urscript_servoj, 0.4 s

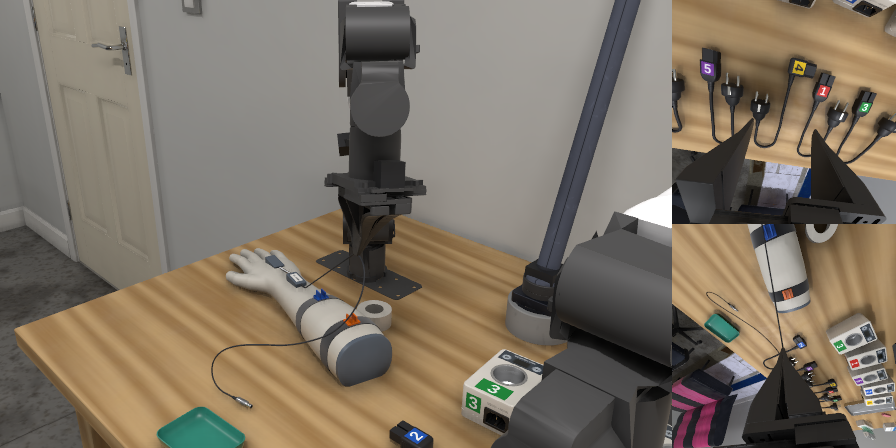R joints 46 8 78 83 91 -22, 288 -98 197, 16 12 -98, -92 39 -10, 0. L joints 1 28 73 83 91 2, 398 294 110, -6 1 -100, -2 100 1, 75. Camera 805 419 543, -63 -67 -40, -73 69 -1
servoj([0.7948, 0.1369, 1.3626, 1.4450, 1.5969, -0.3848]) # right
rq_move(255) # right
servoj([0.0193, 0.4900, 1.2662, 1.4418, 1.5827, 0.0429]) # left
rq_move(0) # left

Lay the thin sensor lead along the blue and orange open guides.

servoj([0.8659, 0.1929, 1.3635, 1.4611, 1.6064, -0.4053]) # right
